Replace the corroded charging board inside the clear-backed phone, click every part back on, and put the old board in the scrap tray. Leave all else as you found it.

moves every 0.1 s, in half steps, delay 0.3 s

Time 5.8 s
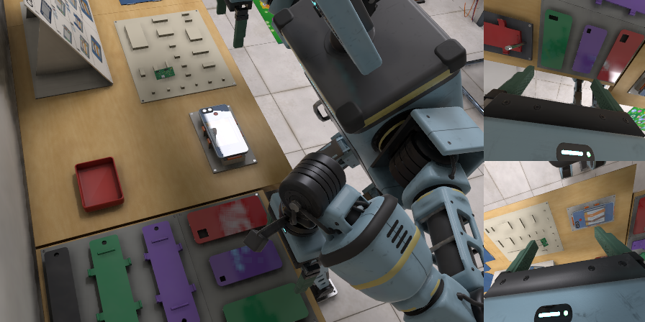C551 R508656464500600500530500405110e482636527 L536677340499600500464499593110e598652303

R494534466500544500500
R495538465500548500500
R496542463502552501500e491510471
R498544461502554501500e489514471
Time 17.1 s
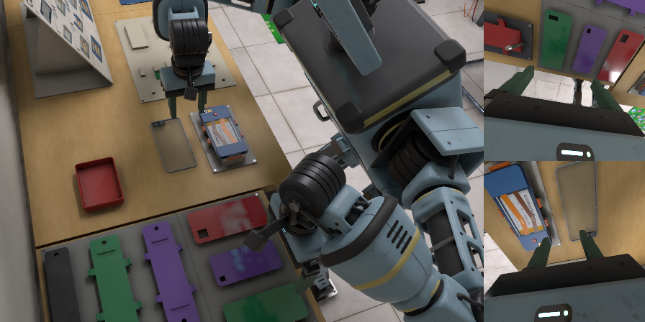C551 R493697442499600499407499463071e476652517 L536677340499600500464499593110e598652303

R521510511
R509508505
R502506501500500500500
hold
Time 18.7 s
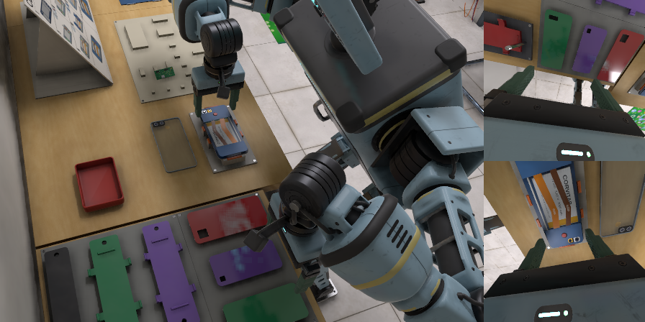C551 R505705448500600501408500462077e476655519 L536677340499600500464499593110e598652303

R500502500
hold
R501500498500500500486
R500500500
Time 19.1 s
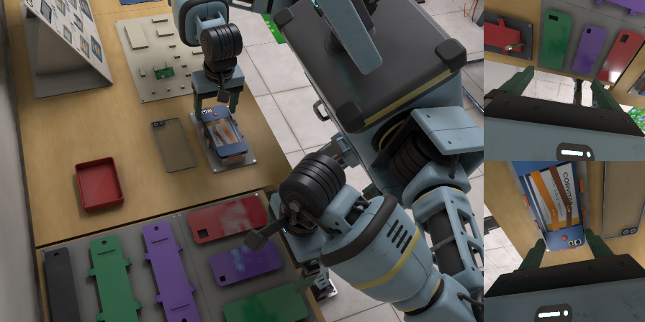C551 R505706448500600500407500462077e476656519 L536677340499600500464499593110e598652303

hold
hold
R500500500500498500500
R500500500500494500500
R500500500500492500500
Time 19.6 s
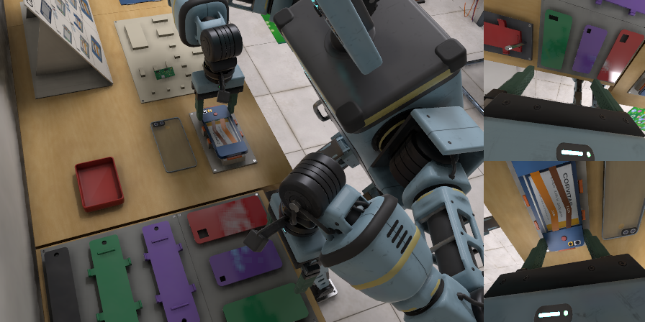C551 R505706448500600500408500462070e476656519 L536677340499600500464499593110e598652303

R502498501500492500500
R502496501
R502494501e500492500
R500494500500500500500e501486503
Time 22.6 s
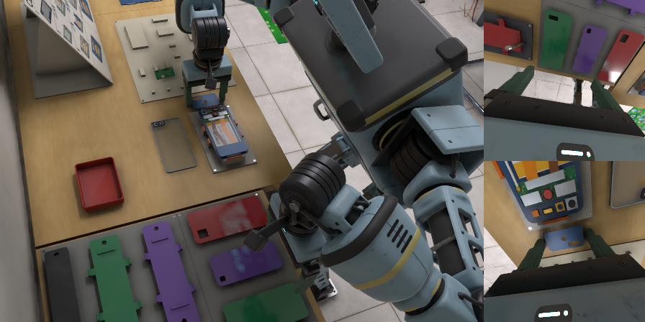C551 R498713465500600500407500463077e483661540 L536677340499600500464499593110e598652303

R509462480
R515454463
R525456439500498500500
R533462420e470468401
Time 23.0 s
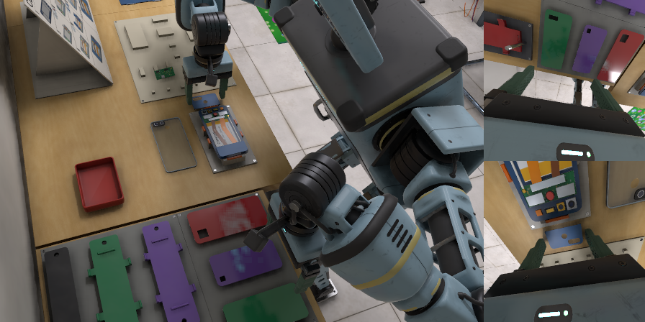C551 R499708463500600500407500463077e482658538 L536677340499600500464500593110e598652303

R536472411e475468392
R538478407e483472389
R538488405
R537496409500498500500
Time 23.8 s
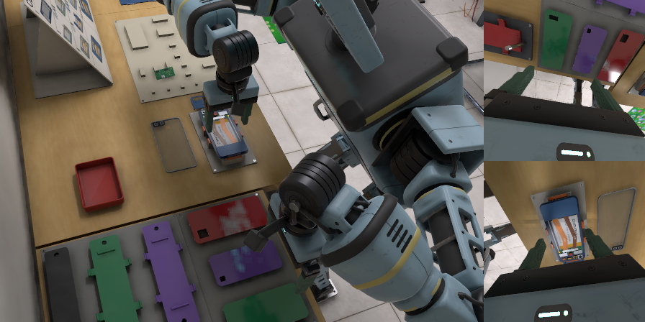C551 R513698428500600501408500462077e475649494 L536677340499600500464500593110e598651303

R503508491
R501506498
hold
hold
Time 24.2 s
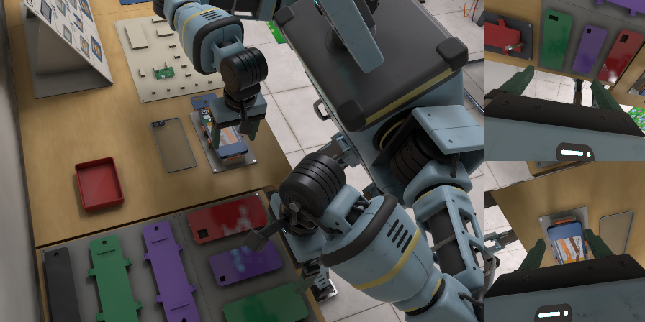C551 R516700421500600501408500462077e476650487 L536677340499600500464500593110e598651303

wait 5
R498512499
R496524501
R497526501498498499500
R498518499
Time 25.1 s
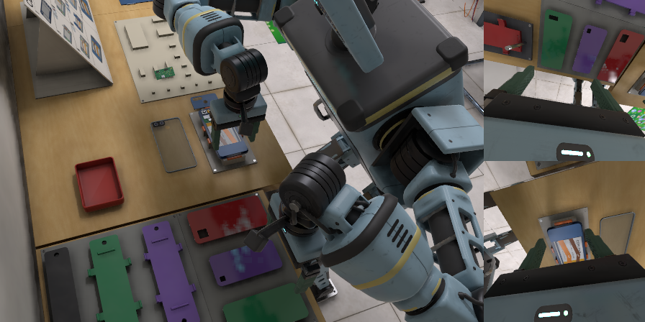C551 R516701421500600500408500462077e476651487 L536677340499600500464499593110e598651303

R500512500500500500500
hold
R500502500
R500502500500500500486
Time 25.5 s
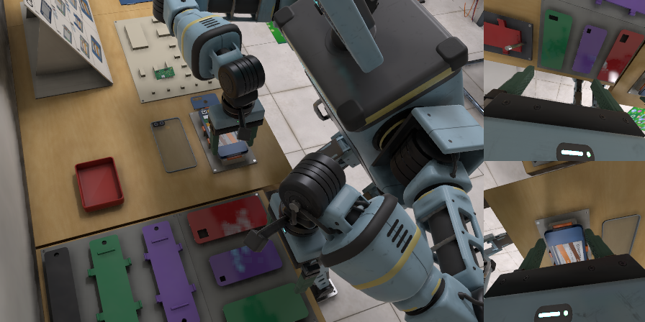C551 R515706422500600500408500461077e476654488 L536677340499600500464499593110e598651303

hold
hold
hold
hold
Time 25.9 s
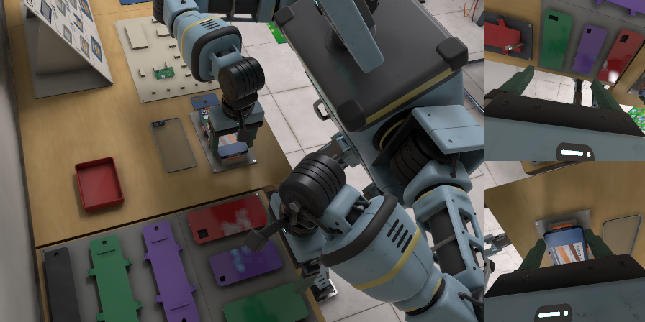C551 R515706422500600500408500461070e476654488 L536677340499600500464499593110e598651303

R500500500500496500500
R500498500500490500500
hold
R498494499
R498492499
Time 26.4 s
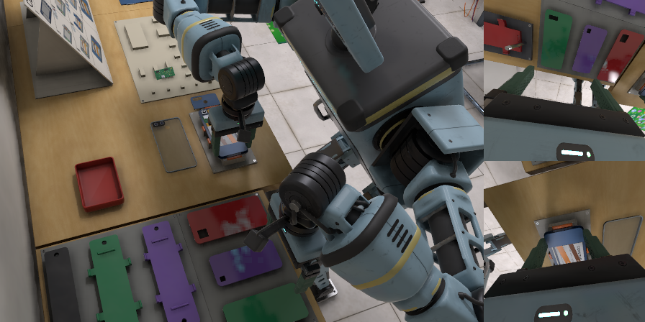C551 R516706422500600500409500459069e476654488 L536677340499600500464499593110e598651303

R500494500
R500494500500504500500
R500494500500508500500
R500496500500506500500
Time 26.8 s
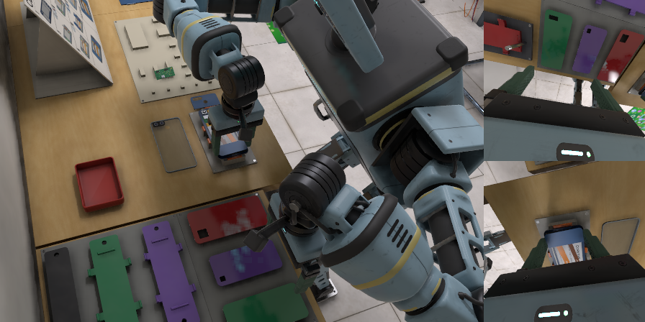C551 R515705421500600500410500457069e476653488 L536677340499600500464499593110e598651303

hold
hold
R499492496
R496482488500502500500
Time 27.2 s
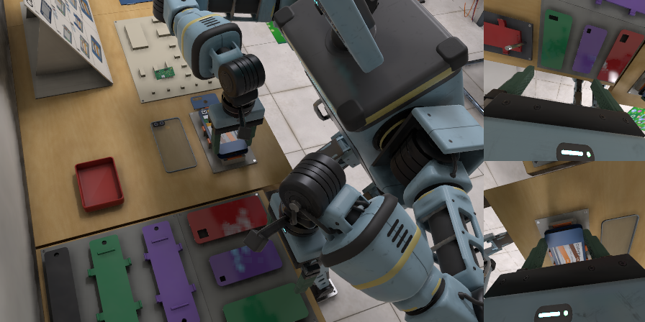C551 R515704421500600500408500461069e476653488 L536677340499600500464499593110e598651303

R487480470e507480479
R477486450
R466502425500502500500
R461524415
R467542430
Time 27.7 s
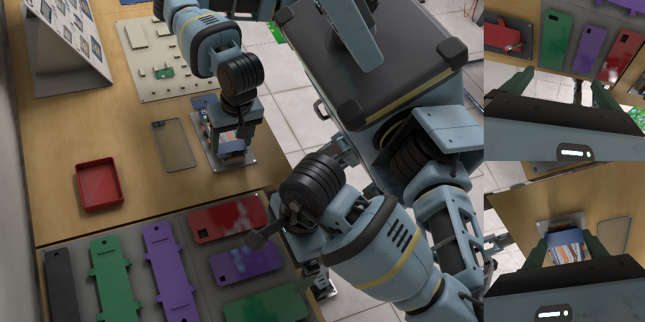C551 R513700417500600500408500461069e477650483 L536677340499600500464500593110e598651303

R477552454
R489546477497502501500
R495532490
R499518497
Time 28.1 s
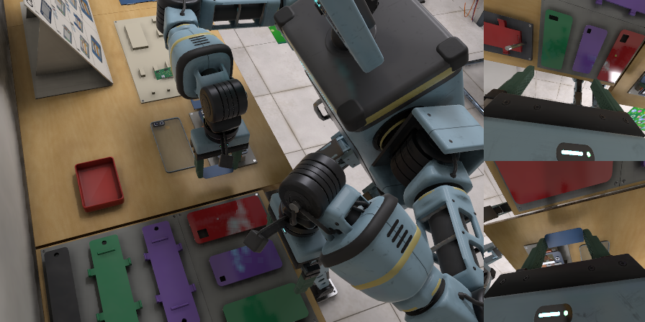C551 R506708400500600500407500462069e480655473 L536677340499600500464500593110e598651303

R501510498
R500506500
hold
hold
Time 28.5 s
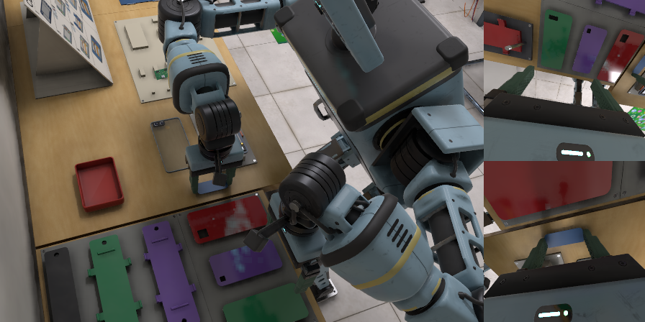C551 R505713399500600499407500463069e480657472 L536677340499600500464499593110e598651303

R500500500500500500514
R500500500500500500508
hold
R499496502
R499486502498500499500
R500476506494500498500
R500464519487498496500
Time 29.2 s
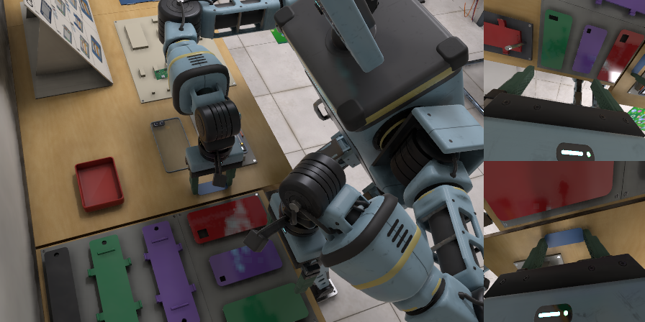C551 R505713399500600500407500463069e480657472 L536677340499600500464499593110e598651303

R501456534482498492469
R501456559482500492500
R503460579482500492500
R501468591480498491500
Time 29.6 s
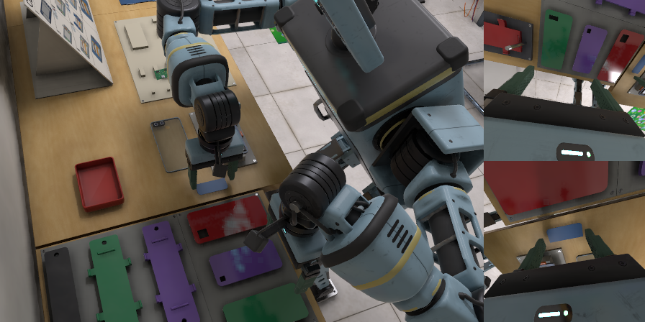C551 R505705403503600491407500462063e477656481 L536677340499600500464499593110e598651303

R501478596480498491500
R503488596482498492500e506514637
R504494594482500492500
R502500583482500492500
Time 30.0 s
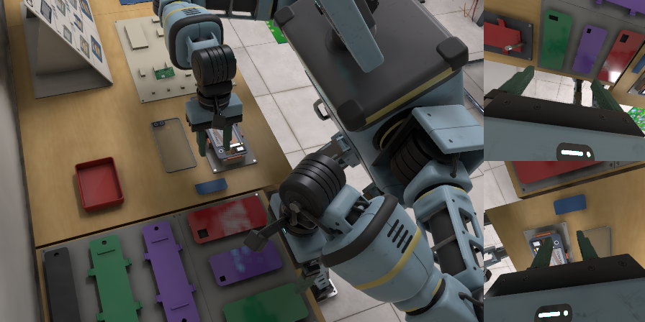C551 R505698419509597477408499462046e474658507 L536677340499600500464499593110e598651303

R502506570482498492500
R501508547489498494500
R501508523
R499508508
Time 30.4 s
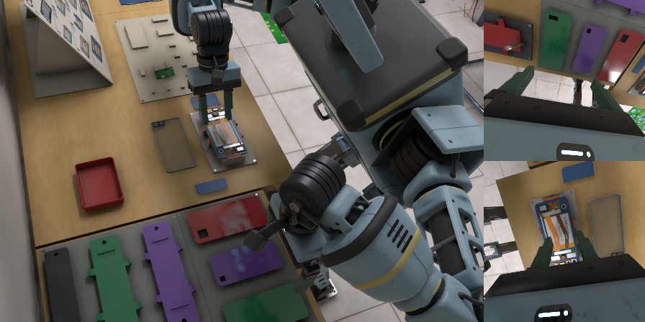C551 R506698440515591462408499462046e480662535 L536677340499600500464499593110e598652303

hold
R500502500
hold
hold
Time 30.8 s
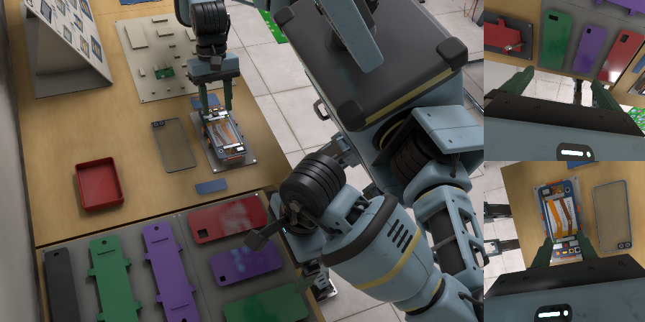C551 R506699443516591461408499461046e482664539 L536677340499600500464499593110e598651303

hold
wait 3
R502514501
R502524501501502498500
R502524501
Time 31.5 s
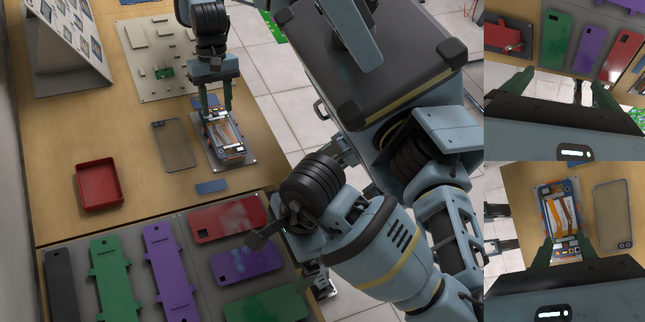C551 R506699443516591461408500461046e482664539 L536677340499600500464499593110e598651303

R500518500
R500512500
R500506500
R500502500
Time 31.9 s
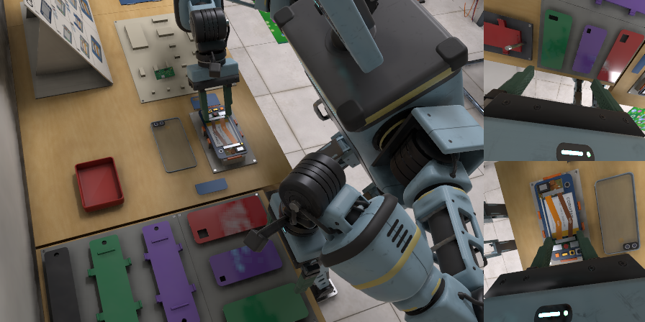C551 R506704443517591461407501462046e483666540 L536677340499600500464499593110e598651303

R500502500
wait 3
R500500500499500502489
hold
R498500499500500500500
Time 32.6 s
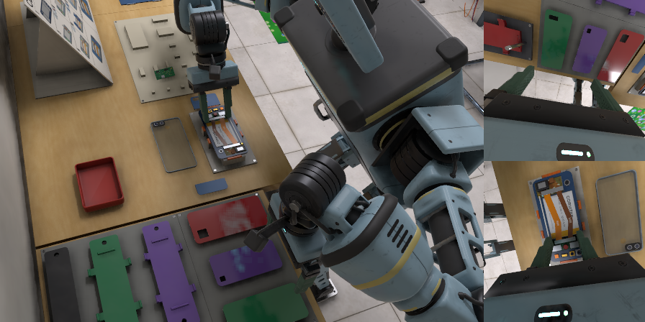C551 R506705443517591461407501462046e483667540 L536677340499600500464499593110e598651303

hold
hold
R497500497
R495500496
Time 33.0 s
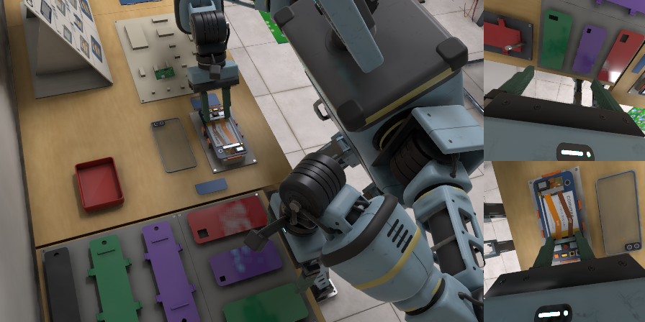C551 R506704444517591461408501462040e483667540 L536677340499600500464499593110e598651303

hold
R496500499
hold
R496498499
R498496499
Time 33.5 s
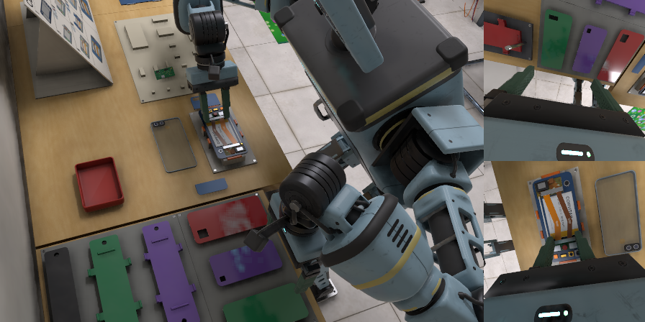C551 R506704443517591461408501462040e483667539 L536677340499600500464499593110e598651303

R500494500
R502494501
hold
R500500500
hold
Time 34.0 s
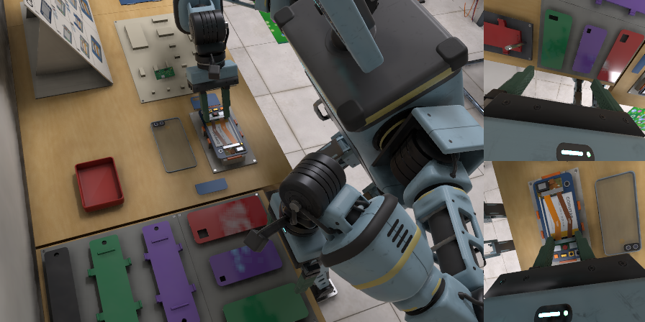C551 R506704443517591461408500462040e483666539 L536677340499600500464499593110e598651303

R499500502
R497492501
R492486504
R478482509
R462482519
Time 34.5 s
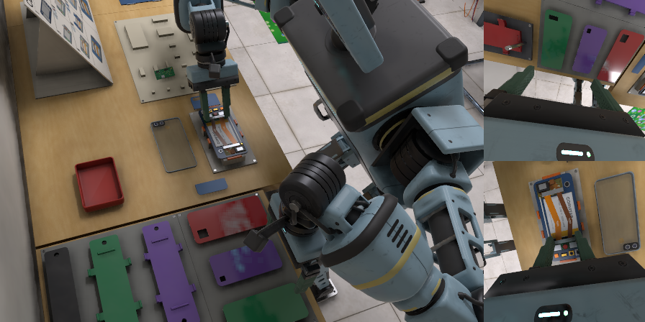C551 R506702443516591461408500462040e483666540 L536677340499600500464499593110e598651303

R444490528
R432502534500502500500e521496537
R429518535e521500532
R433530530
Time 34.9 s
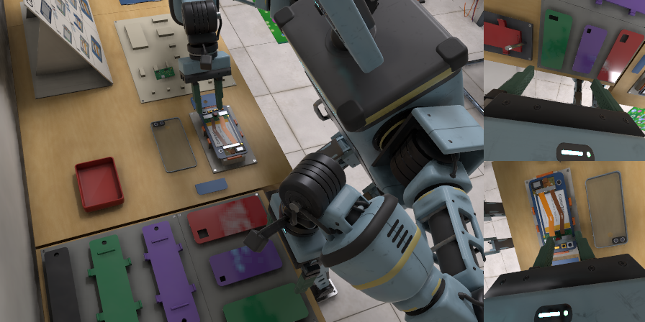C551 R498700447516591461408500462040e485665544 L536677340499600500464499593110e598651303

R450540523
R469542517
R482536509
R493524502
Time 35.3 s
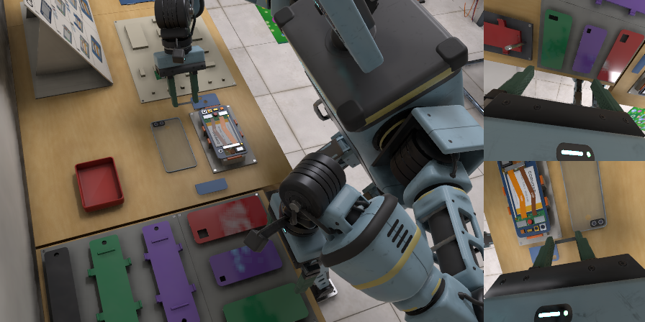C551 R483707454516591461407500463037e489667550 L536677340499600500464499593110e598652303

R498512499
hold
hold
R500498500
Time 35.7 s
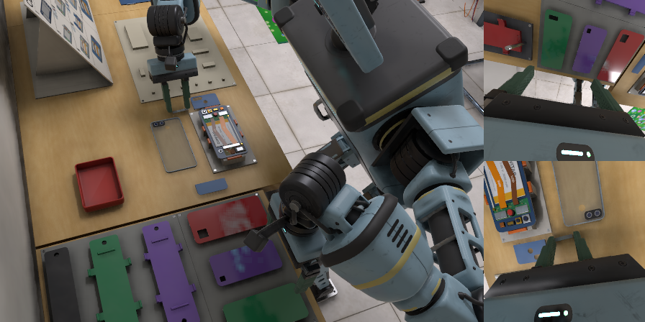C551 R481711455516591461407500463035e490669551 L536677340499600500464499593110e598652303

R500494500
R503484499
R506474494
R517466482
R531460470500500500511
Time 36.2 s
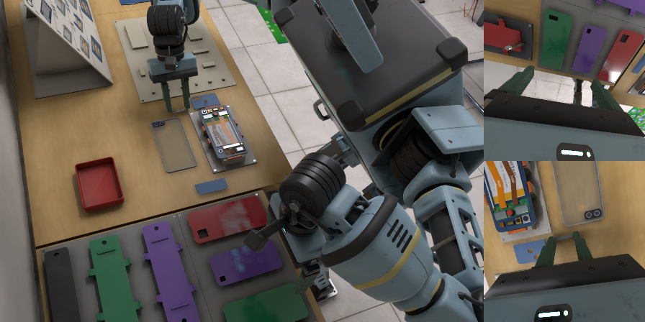C551 R482710455516591461407500463035e490668551 L536677340499600500464499593110e598652303

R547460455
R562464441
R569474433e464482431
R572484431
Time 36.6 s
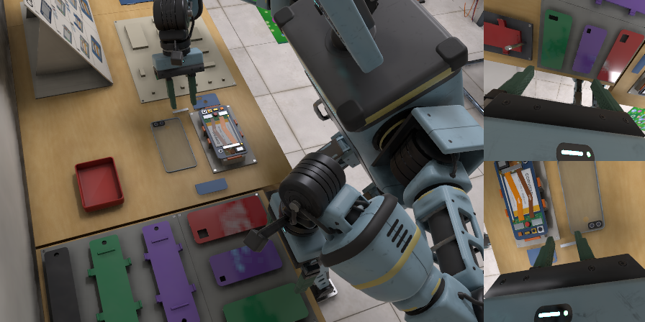C551 R490700447516591461407500463046e486666545 L536677340499600500464500593110e598651303

R572490431
R572494431500498500500
R563500439
R551504450
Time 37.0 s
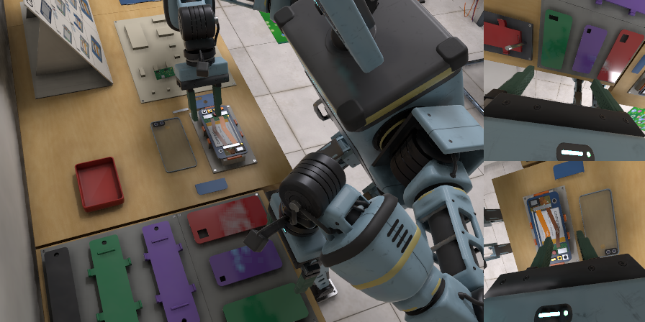C551 R506697432516591461407500463046e478663529 L536677340499600500464500593110e598651303

R534506469
R518508483
R506506494
R501504498
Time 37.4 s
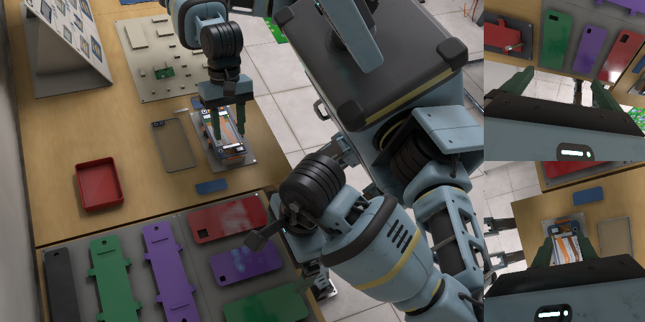C551 R516698423516591461408500462046e475662513 L536677340499600500464499593110e598651303

hold
R500502500
Re500494500
hold
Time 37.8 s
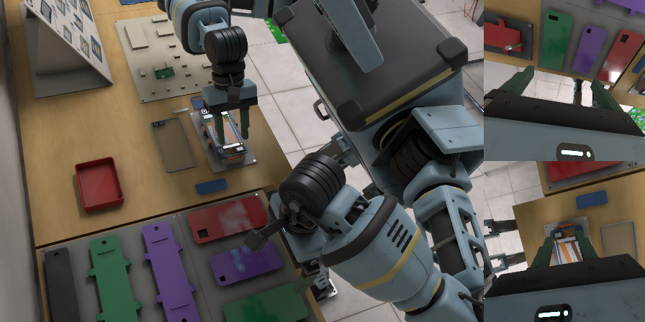C551 R516699422516591461407500462046e474663512 L536677340499600500464499593110e598651303

hold
hold
hold
R500512500499500502500
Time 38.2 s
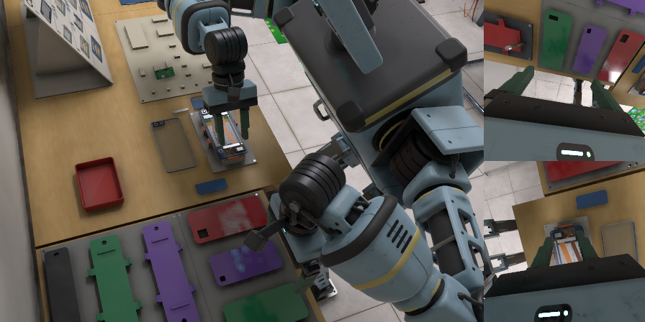C551 R516699422516591461408500462046e474662512 L536677340499600500464499593110e598652303

R499524502
R499524502
R498518499
R500512500500502500500
R500506500
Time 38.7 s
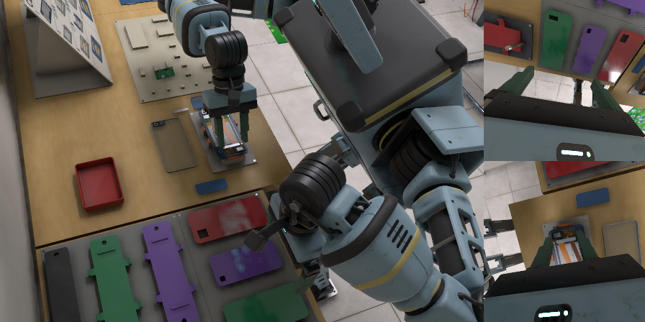C551 R516703422516591461408500462046e475665513 L536677340499600500464499593110e598652303

hold
R500502500
hold
hold
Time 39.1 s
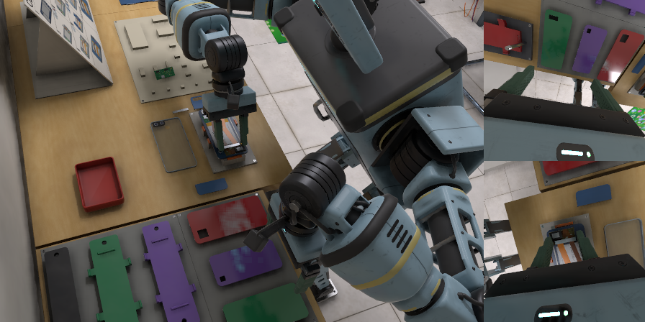C551 R516704422515591461407500463046e475666513 L536677340499600500464499593110e598652303

hold
R500500500500500500489
hold
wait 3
R502500501
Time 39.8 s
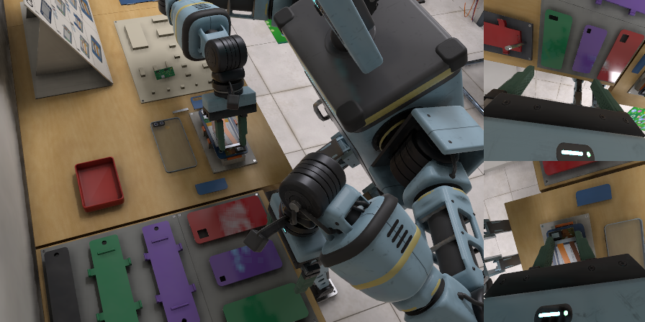C551 R516704422515591461407500463040e475666513 L536677340499600500464499593110e598652303

R504500501
R506500502
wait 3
R500496500
R498494499
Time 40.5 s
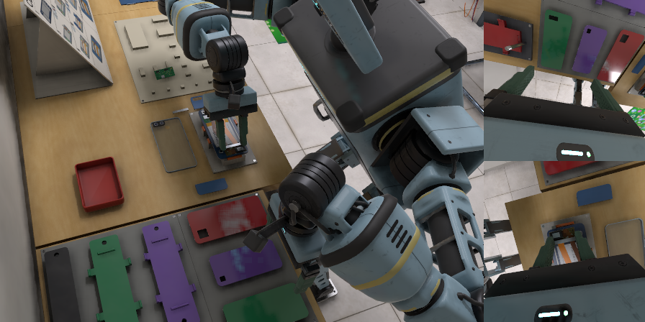C551 R517704423515591461407499463040e475666513 L536677340499600500464499593110e598652303

R496494499
R498498499
hold
hold
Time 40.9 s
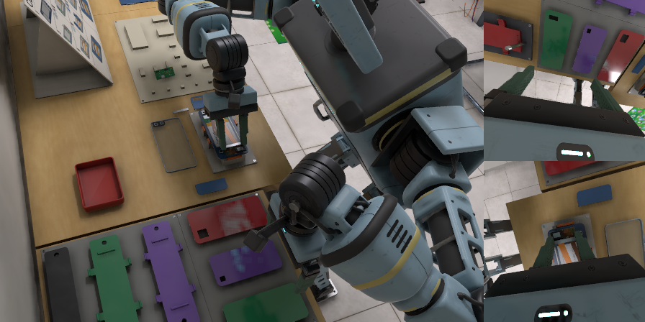C551 R516703422515591461407500463040e475665513 L536677340499600500464499593110e598652303

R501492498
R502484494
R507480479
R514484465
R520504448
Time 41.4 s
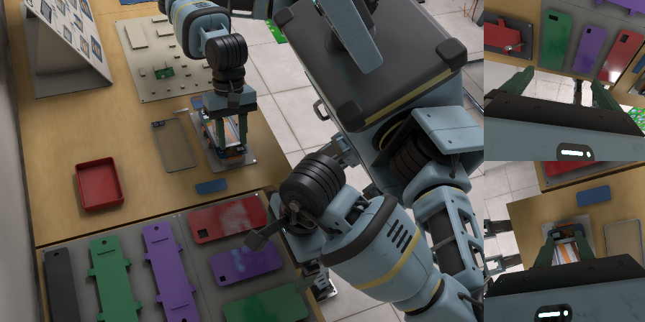C551 R516702422515591461407499463040e474664512 L536677340499600500464499593110e598652303

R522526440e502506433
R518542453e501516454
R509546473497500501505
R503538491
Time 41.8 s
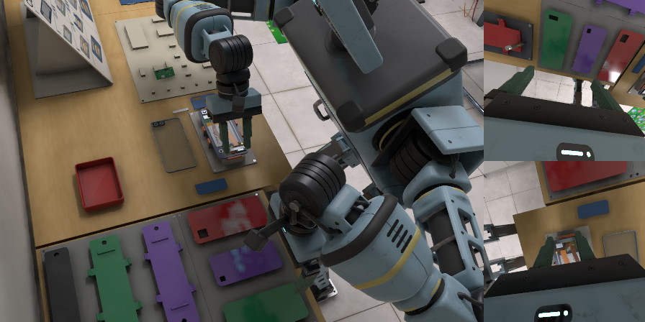C551 R520701413516591461407500463041e474664499 L536677340499600500464500593110e598651303

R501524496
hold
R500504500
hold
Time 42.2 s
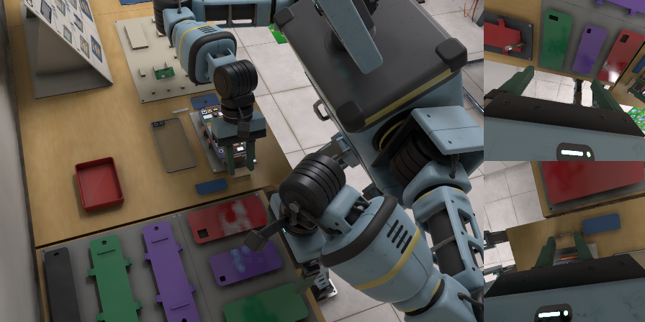C551 R522710408515591460407499463035e475668496 L536677340499600500464499593110e598652303

R500500500500500500511
hold
R500498500
R500498500
